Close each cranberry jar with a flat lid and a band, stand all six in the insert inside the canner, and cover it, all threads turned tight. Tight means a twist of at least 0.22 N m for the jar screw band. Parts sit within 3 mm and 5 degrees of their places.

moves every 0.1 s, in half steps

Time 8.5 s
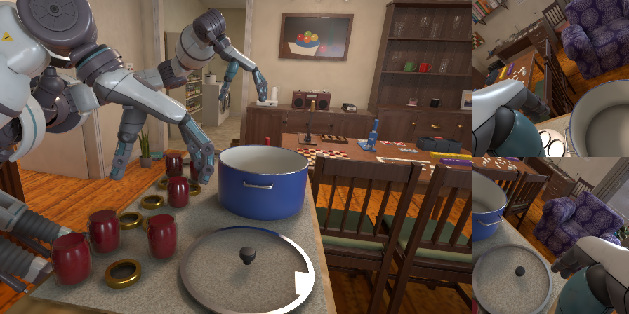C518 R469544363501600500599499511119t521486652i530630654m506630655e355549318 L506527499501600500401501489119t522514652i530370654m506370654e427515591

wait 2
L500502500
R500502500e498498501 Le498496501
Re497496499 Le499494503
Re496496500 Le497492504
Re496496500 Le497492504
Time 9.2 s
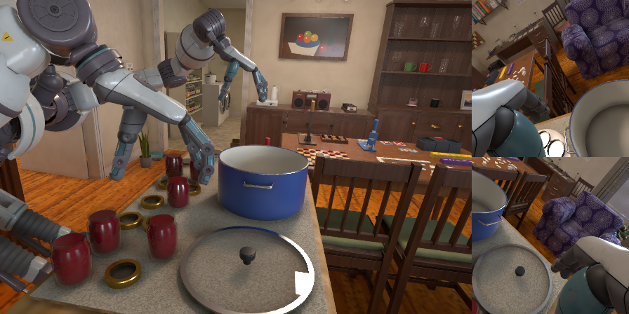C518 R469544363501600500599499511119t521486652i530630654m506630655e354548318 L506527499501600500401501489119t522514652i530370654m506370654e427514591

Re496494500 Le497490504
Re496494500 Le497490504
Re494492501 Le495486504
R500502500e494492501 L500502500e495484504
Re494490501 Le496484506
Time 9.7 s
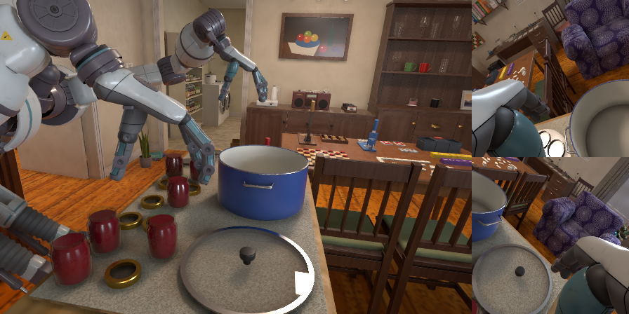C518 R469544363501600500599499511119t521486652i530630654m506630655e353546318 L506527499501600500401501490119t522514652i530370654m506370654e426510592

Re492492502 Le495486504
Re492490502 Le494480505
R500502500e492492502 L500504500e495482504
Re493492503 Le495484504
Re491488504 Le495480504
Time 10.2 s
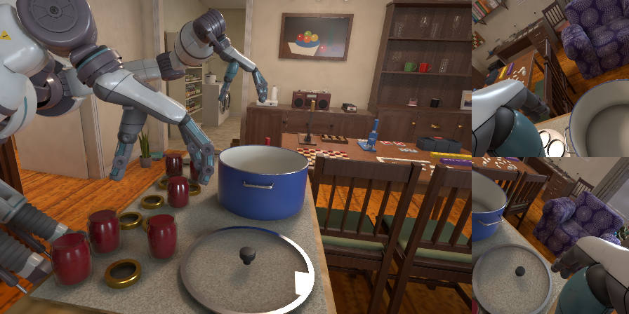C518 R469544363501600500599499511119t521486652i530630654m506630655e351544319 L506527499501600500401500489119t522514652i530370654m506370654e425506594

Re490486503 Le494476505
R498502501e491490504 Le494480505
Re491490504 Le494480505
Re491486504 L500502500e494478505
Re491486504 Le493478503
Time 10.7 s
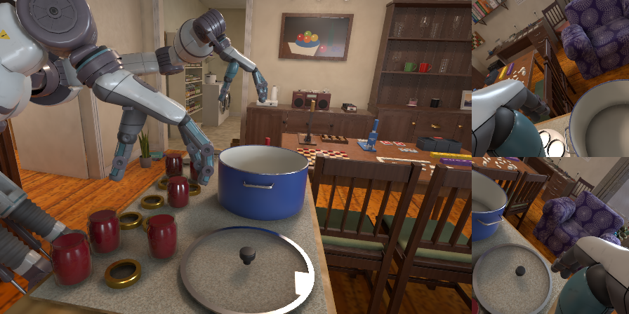C518 R469544363501600500599499511119t521486652i530630654m506630655e348540320 L506527499501600500401501489119t522514652i530370654m506370654e423500595

Re491486504 Le493478503
Re491486504 Le493476503
R500502500e491486504 Le493478503
Re491486504 Le494478501
Re491486504 Le494480501
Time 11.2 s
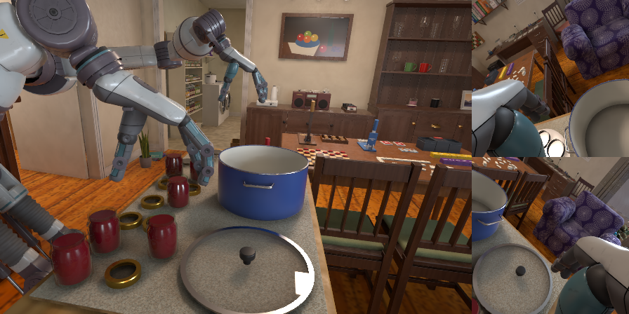C518 R469544363501600500599499511119t521486652i530630654m506630655e346537321 L506527499501600500401501490119t522514652i530370654m506370654e421494595

Re492486506 Le492480502
Re490482507 Le491476500
Re487478506 Le488470499
R498500501e487478506 Le488468499
Re487480506 Le488472497
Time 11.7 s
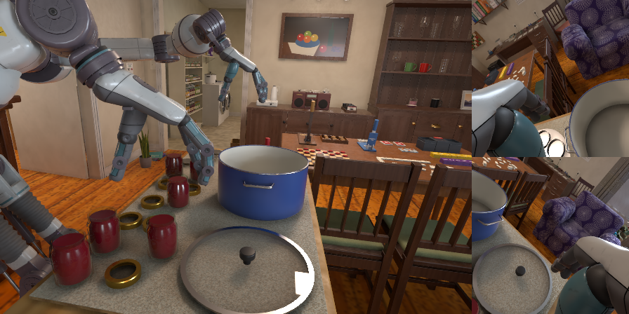C518 R469544363501600500599499511119t521486652i530630654m506630655e343532322 L506527499500600500401500489119t522514652i530370654m506370654e419487595

Re488478508 Le485470496
R500498500e488476508 L500498500e484464494
Re490480507 Le484468494
Re492484506 Le487478495
Re494488505 L498500501e489482496
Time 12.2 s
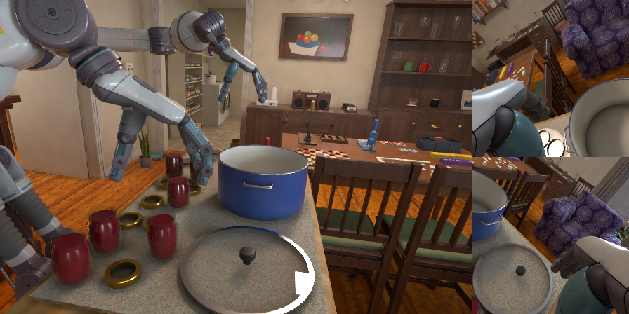C518 R469544363501600500599499511119t521486652i530630654m506630655e340526324 L506527499500600500401500490119t522514652i530370654m506370654e415479594

R500498500e495490503 Le489482496
R500496500e495492503 L501496502
Re496492502
L500494500
hold
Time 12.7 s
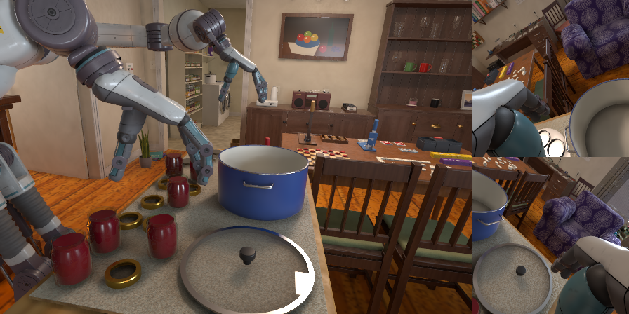C518 R469544363501600500599499511119t521486652i530630654m506630655e339524325 L506527499500600500401500489119t522514652i530370654m506370654e413476593

L500498500
L500496500
hold
hold
hold
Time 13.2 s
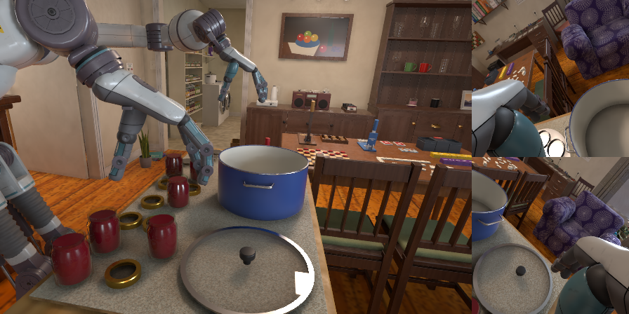C518 R469544363501600500599499511119t521486652i530630654m506630655e339524325 L506527499500600500401500489119t522514652i530370654m506370654e413476593

B502501497
B508503485
B518507468
B528510451
B534512440
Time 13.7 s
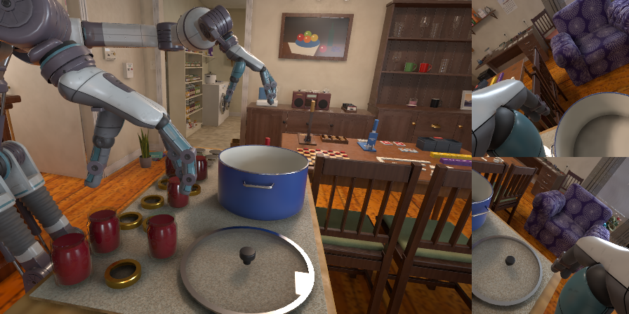C518 R464543353501600500600499503119t521486652i530630654m506630655e332524325 L512526486501600500400501498119t522514652i530370654m506370654e428476587

B536512437
B533511442
B526509454
B516506470
hold
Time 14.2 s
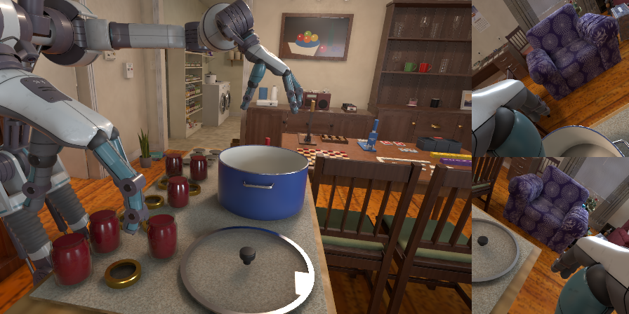C518 R453544331501600500599499484119t521486652i530630654m506630655e317524329 L524527453500600500401500516119t522514652i530370654m506370654e459476568

hold
hold
hold
hold
hold
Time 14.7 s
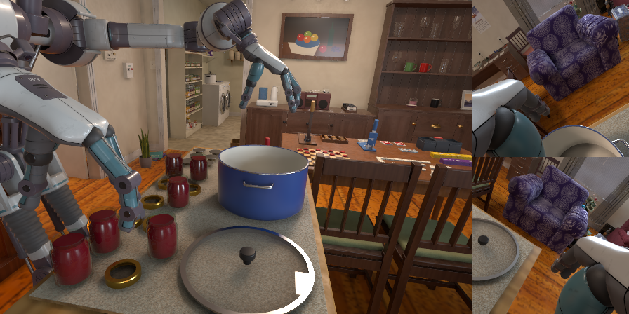C518 R451544331501600500599499484119t521486652i530630654m506630655e316524329 L523527453500600500401500516119t522514652i530370654m506370654e459476568

hold
hold
hold
hold
hold
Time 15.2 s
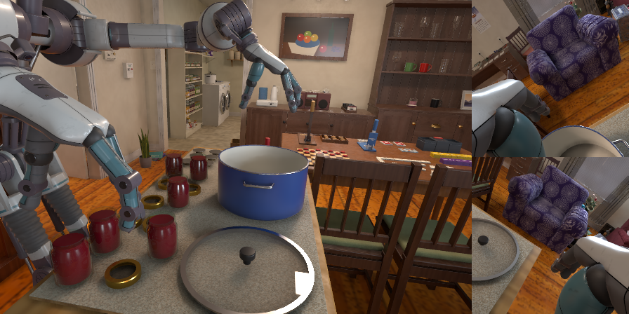C518 R451544331501600500599499484119t521486652i530630654m506630655e316524329 L523527453500600500401501517119t522514652i530370654m506370654e459476568

hold
Li501500500m501500500
Li503500500m502500500
Lm503500500
Li503499500
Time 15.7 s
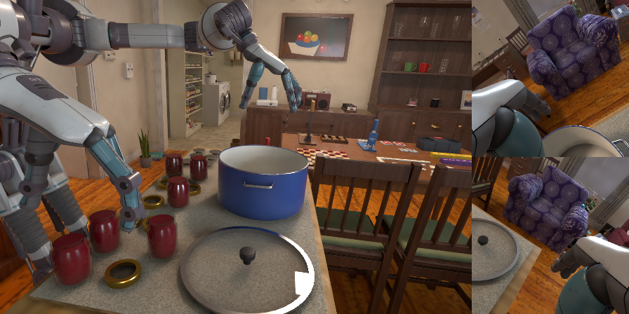C518 R452544331501600500599499484119t521486652i530630654m506630655e316524329 L524527453500600500401500517119t522514652i532371654m508370654e459476568

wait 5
Ri501500500m501500500
Ri503500500m502500500
Rm503500500
Ri503501500
hold
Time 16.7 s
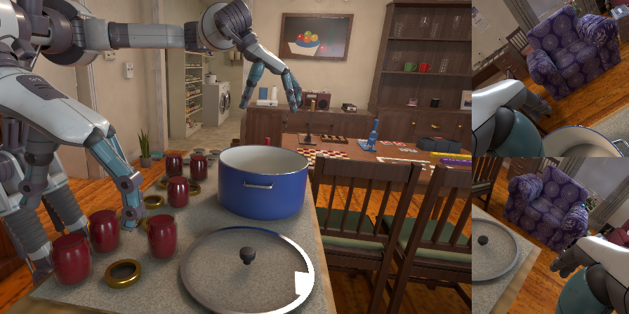C518 R452544331501600500599499484119t521486652i533630654m509630655e316524329 L524527453500600500401500517119t522514652i534370653m509370654e459476568

hold
hold
L505510529i500501500m500501500
L509522560500502500500t500496501i500504501m500504500
L513534591500508500500t500493501i500507501m500508500e479520586
L512538609497514499500t500490501i500510501m500510500e470520603
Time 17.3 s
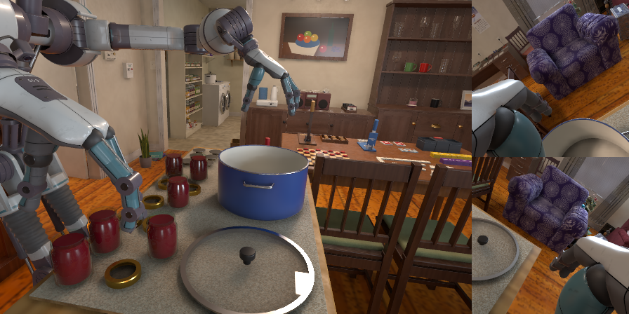C518 R452544331501600500599499484119t521486652i534630654m509630655e316524329 L525531463501600500402501519116t522510653i534374654m509374654e457479578

L514540617497518499500t500490500i500511500m500511500e460524612
L513542616497520499500t500489500i500510500m500511500e456526607
L514542613499520498500t499489500i500510500m500511500e453524600
L514544613499520498500t500489500i500510500m500511500e448522596
L516540612496520497500t500489500i500511500m500511500e445520588
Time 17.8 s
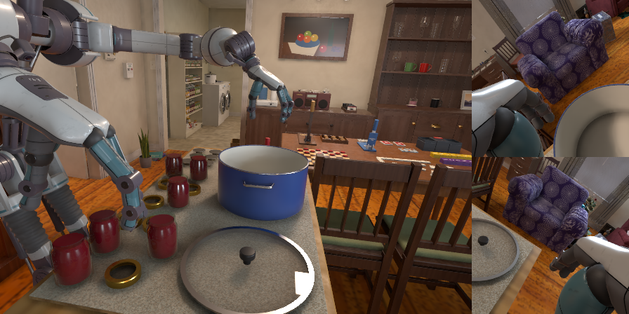C518 R452544331501600500599499484119t521486652i534630654m509630655e316524329 L529541493503600498407503536082t521493653i534391655m509391654e446485605

L515542615496520497500t500489500i500511500m500511500e444518582
L515542615499520498500t500489500i500511500m500511500e445516575
L513544616499520498500t500490500i500511500m500511500e448516567
L514542613499520498500t500491500i500511500m500511500e451514559
L516540612496520497500t500491500i500506500m500505500e451514555
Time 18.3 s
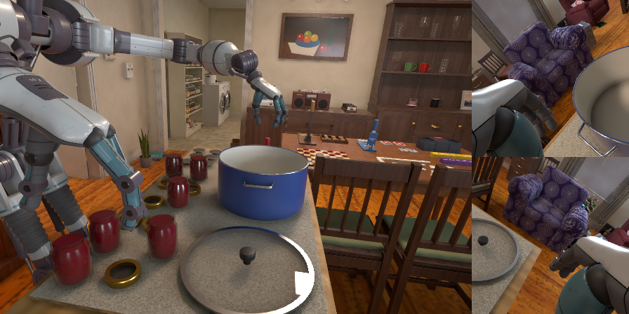C518 R452544331501600500599499484119t521486652i534630654m509630655e316524329 L533553524505600496415506553050t521478653i534408655m509408654e431489624

L516540612498520496500t500492500i500506500m500505500e454514547
L516540612499518498500t500498500m500503500e459514540
L513534596499514498500t500502500i500501500m501500500e467514529
L509530575499508498500t500496499i500503499m500503499e476512520
L506514541t500499500i500501500m500501500
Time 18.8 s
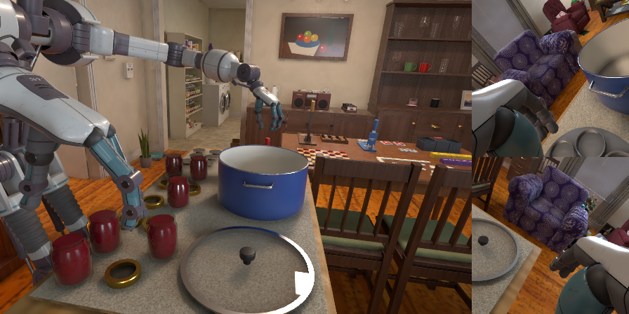C518 R452543331501600500599499484119t521486652i534630654m509630655e316524329 L537562550507600494424509564040t521473653i534414655m509412654e422492634

Lt500498500i500502500
Lt500493499i500503499m500503499
Lt500499500i500499500m500500501
Lm500499500
hold
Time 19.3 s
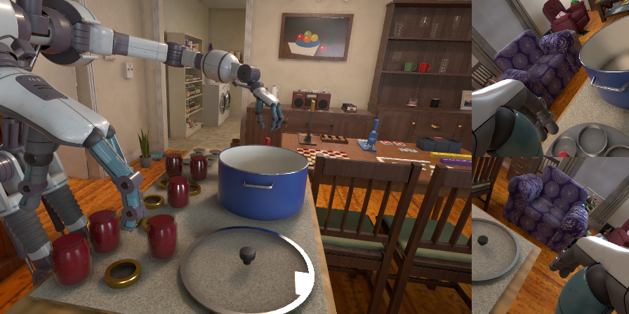C518 R452544331501600500599499484119t521486652i534630654m509630655e316524329 L537563551507600494424509564034t521468653i534415654m509414655e421493634

L501516502
L503546501501500502500
L503564501
L504558500
L503540501
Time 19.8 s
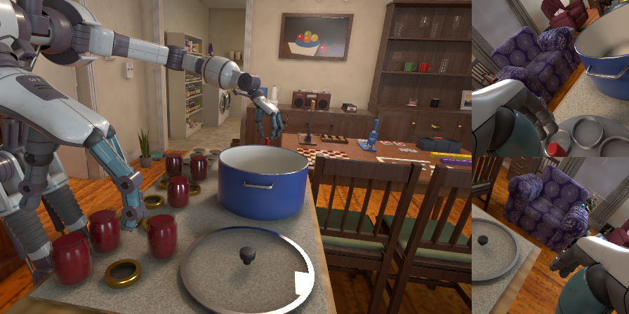C518 R452544331501600500599499484119t521486652i534630654m509630655e316524329 L538573552506600495424508564036t521470653i534414655m509413654e422497632

L500526500
L498514501
hold
hold
L500502500t500499500i500502500m500501500
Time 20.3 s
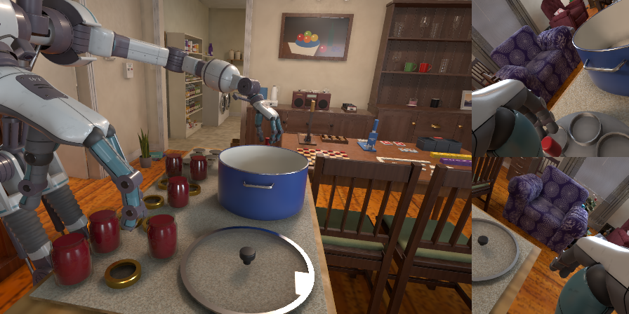C518 R452544331501600500599499484119t521486652i534630654m509630655e316524329 L538577552506600495424508564036t521470653i534414655m509413654e422499632

L500504500t500496500i500505500m500504500
hold
Lt500496500i500505500m500504500
Lt500497500i500505500m500504500
Lt500497500i500505500m500504500
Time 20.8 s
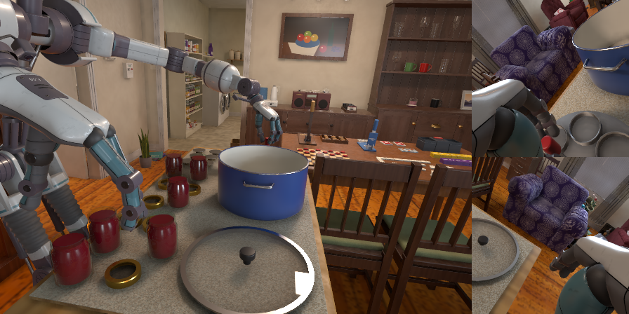C518 R452544331501600500599499484119t521486652i534630654m509630655e316524329 L538578552506600495424508564025t522465653i534421655m509418654e422499632

Lt500497500i500505500m500504500
Lt500497500i500505500m500504500
Lt500497500i500505500m500504500
Lt500496500i500506500m500505500
Lt500496500i500501500m500499500
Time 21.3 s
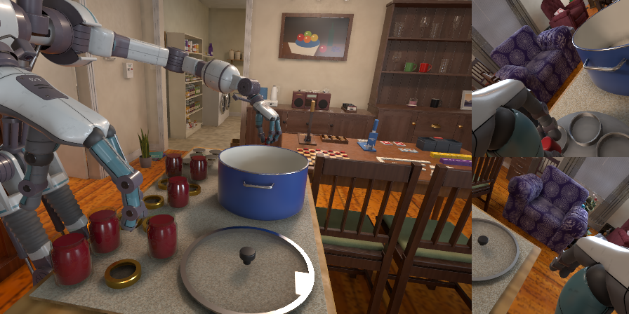C518 R452544331501600500599499484119t521486652i534630654m509630655e316524329 L538578552506600495424508564015t522461653i534428655m509424655e423499632

Lt500498499i499502499m500501499
Lt501489497i499505498m500505498
Lt502483494i498510496m499510496
Lt501486496i499508497m499507497
Li498508497m500507497
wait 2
L500494500t501486496i499507498
L500486500
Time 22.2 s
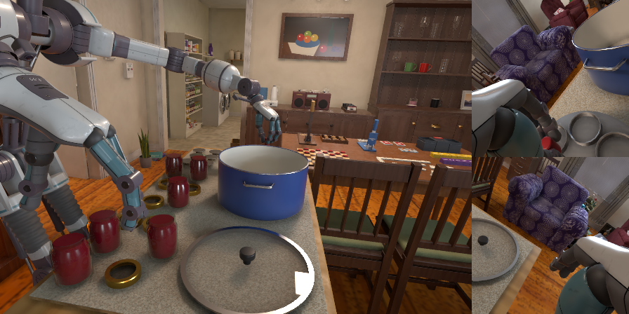C518 R452544331501600500599499484119t521486652i534630654m509630655e316524329 L538577552506600495424508564012t522459653i534429654m509425654e422499632

L500460500t501484495i499508497m499508497e498480505
L500430500500502500500t502482494i498509497m499509497e497468508
L500394500500506500500t502480493i498510496m499510496e496462511
L498380496500510500500e497464508
L497376484500512500500t502479493e504462503
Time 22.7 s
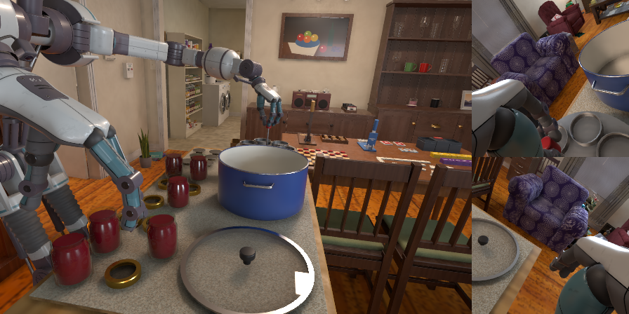C518 R452544331501600500599499484119t521486652i534630654m509630655e316524329 L538555551506600495427508568011t521458652i534430654m509425654e422492634

L493384463500512500500m500510496e514464491
L487408431499512503500e524472480
L483426404501512502500e533476471
L480448388501514502500e540482463
L478460380500514500500e542486458
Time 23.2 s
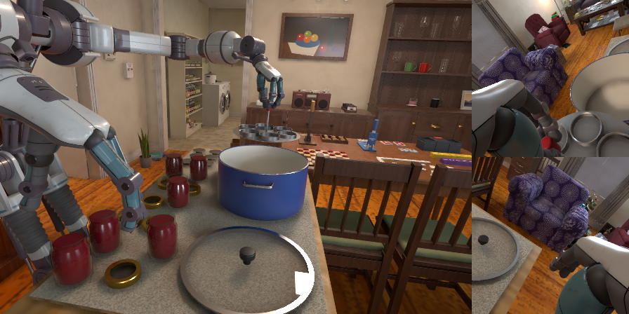C518 R452544331501600500599499484119t521486652i534630654m509630655e316524329 L534535530505600494435507576010t521458652i534430654m509425654e428485628

L478462380500512500500e542486453
L476468381500512500500e544486448
L474476381498512501500e544490444
L475474379498514501500e545490441
L477478378500514500500e546490434
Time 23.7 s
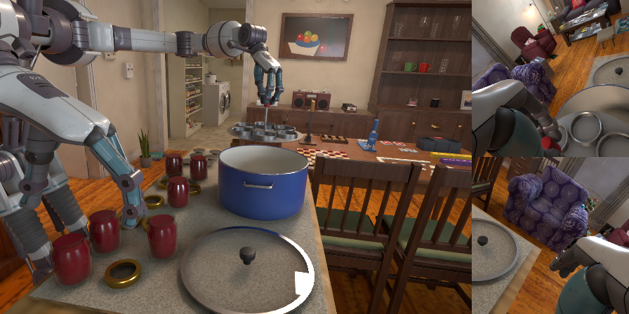C518 R452544331501600499599499484119t521486652i534630654m509630655e316524329 L527527498504600493445508583010t521458652i534430654m509425654e440481614

L477492382500512500500e543496433
L480504403497508499500e533500444
L485522432t503480493m499511495e523508460
L491524467500502500500
hold
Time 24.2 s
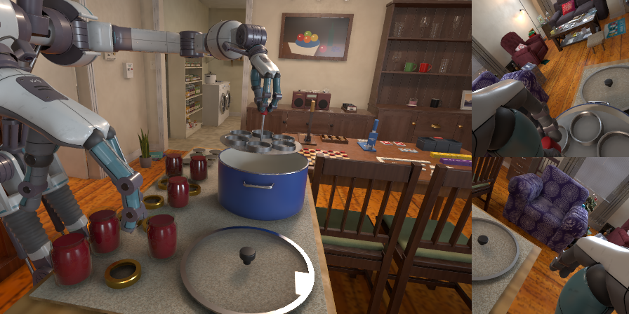C518 R452544331501600500599499484119t521486652i534630654m509630655e316524329 L523531478503600494449507586010t522458652i534431654m509425654e448482601

hold
hold
L500506473
L504512447
L505520440
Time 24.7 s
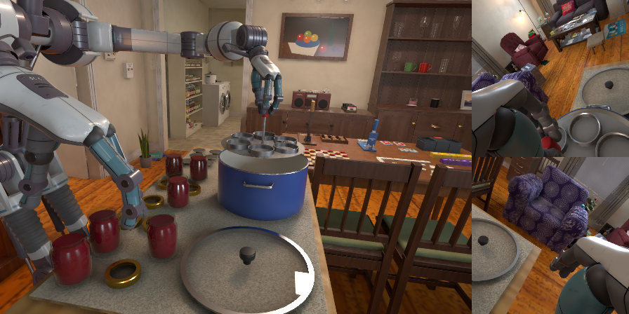C518 R451544332501600499599499484119t521486652i534630654m509630655e316524329 L524532474504600493449508586010t522458652i534430654m509425654e450483597

L504520452
L500518471e508504480
L497520490e503504492
L498544501e499518498
L498580501e499538498
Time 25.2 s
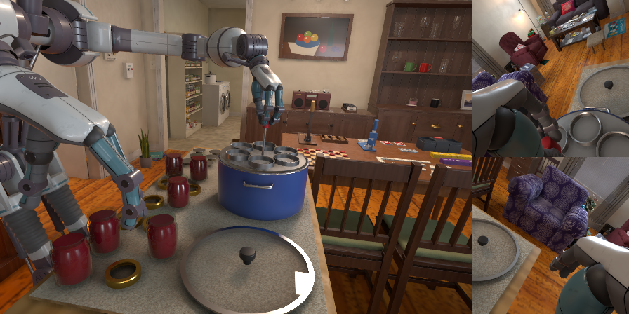C518 R451543331501600499599499484119t521486652i534630654m509630655e316524329 L524542467504600493449508586010t522458652i534430654m509425654e452485592

L500614500e498554496
L499628498e497560493
L500618500499502498500e496556491
L498596501e496546491
L499554503e498526496
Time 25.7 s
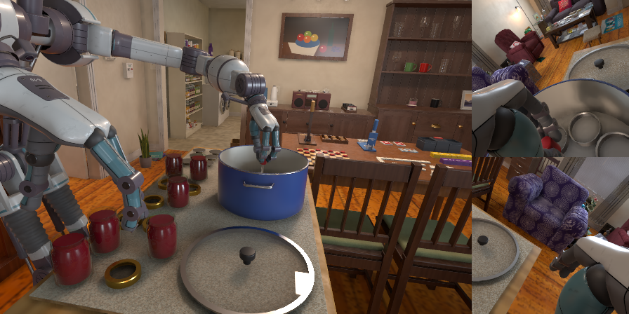C518 R452544331501600500599499484119t521486652i534630654m509630655e316524329 L524570467504600493450508586010t522458652i534430654m509425654e451500589

L498516501
hold
hold
L502510499
L501522497
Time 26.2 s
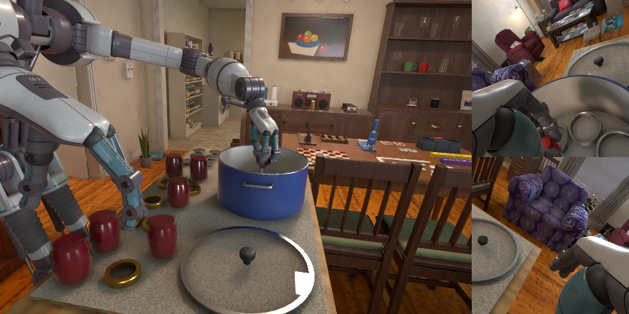C518 R451544331501600500599499484119t521486652i534630654m509630655e316524329 L524574467504600493450508586010t522458652i534430654m509425654e451501589

L501522497500502500500
L501512497
hold
hold
hold
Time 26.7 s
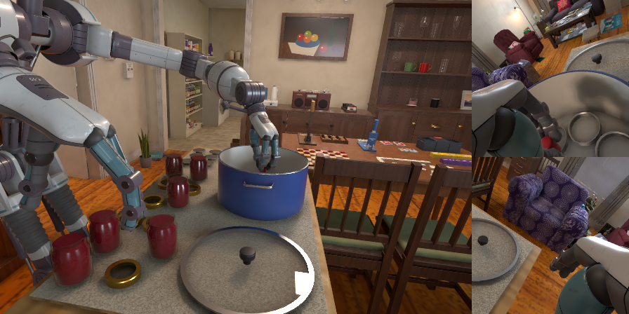C518 R452544331501600500599499484119t521486652i534630654m509630655e316524329 L524576466504600493451508587010t522458652i534430654m509425654e451503588

hold
L498500501t502485495i498507498m500509496
L498498501t501495499i499502500m500503499
Lt500501500i500499500m500499500
L500498500
Lm500499500
Lt500501500i500499500
Lt500502500i500497500m500497500
L500494500t500507500i500490500m500493500
L497464504t500511500i499485500m500489500
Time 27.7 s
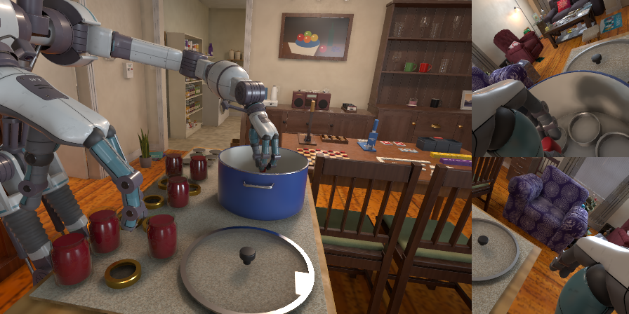C518 R452544331501600500599499484119t521486652i534630654m509630655e316524329 L524576466504600493451508587017t522462653i535427654m509422655e451503588

L491434513t500512500i499485500m500489500e497462521
L470422543501498502500t500512500i499487500m500489500
L446436577t500511500i500489500m500490500
L428464601504498503500t500512500i500489500m500489500
L424482610504498503500t500511500i500489500m500489500e439480609
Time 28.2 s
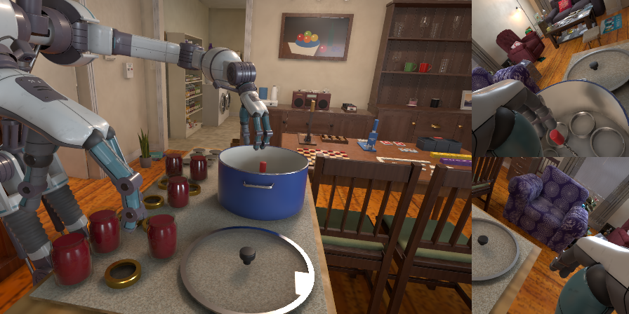C518 R451544331501600500599499484119t521486652i534630654m509630655e316524329 L514560480504600494450507586057t522481653i534404654m509404655e444494605

L422496610502496504500t500507500i500493500m500493500e431482606
L421504609502498504500
L421506609504498503500
L422506610504498505500
L422506610503498505500
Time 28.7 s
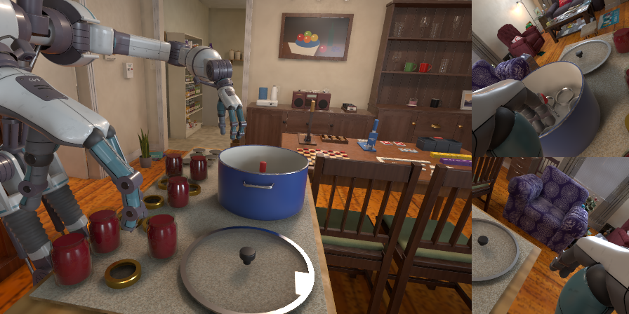C518 R452544331501600500599499484119t521486652i534630654m509630655e316524329 L496561506503600496447505585071t522488653i534397654m509397655e424491632

L422510610503498505500e402484582
L421520609504496505500e398482578
L426532604
L436562588504498503500
L451586568504498503500
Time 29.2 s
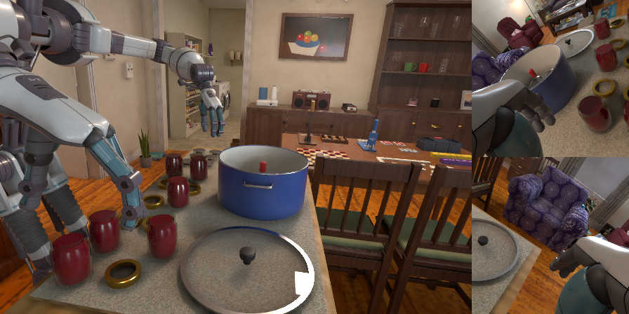C518 R451544331501600500599499484119t521486652i534630654m509630655e316524329 L476566534502600499445502584071t522488653i534397654m509397655e398489651

L473596537
L493586512
L502552499501500502500
L501518497
hold
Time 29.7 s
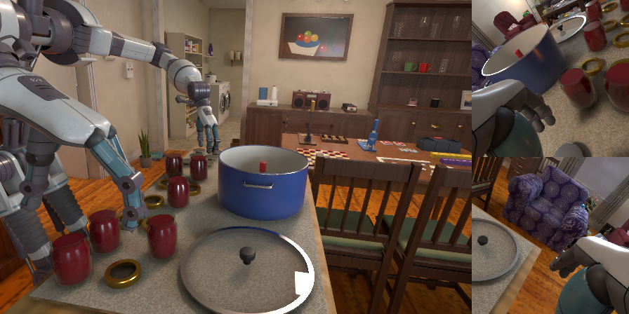C518 R452544331501600500599499484119t521486652i534630654m509630655e316524329 L472585541500600500445500583071t522488653i534397654m509397655e396493651

hold
hold
hold
L501528502
L502554504e514510491
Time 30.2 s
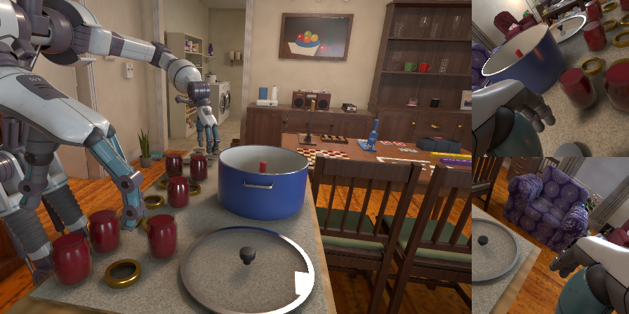C518 R452544331501600500599499484119t521486652i534630654m509630655e316524329 L472586541500600500445500583071t522488653i534397654m509397655e396494651

L500570504500498500500
L502564504
L499554503
L500536500
L500524500
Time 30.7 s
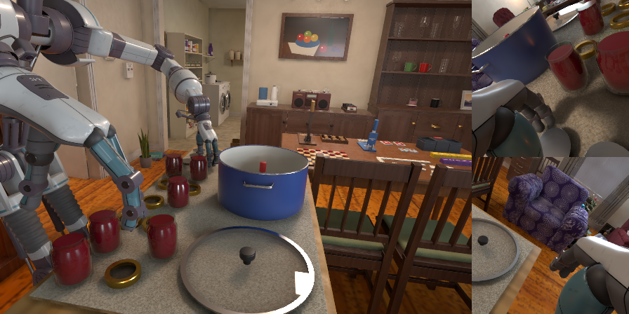C518 R452544331501600500599499484119t521486652i534630654m509630655e316524329 L472602542500600500444500583071t522488653i534397654m509397655e400498649

L499516498
hold
L498504501
hold
hold
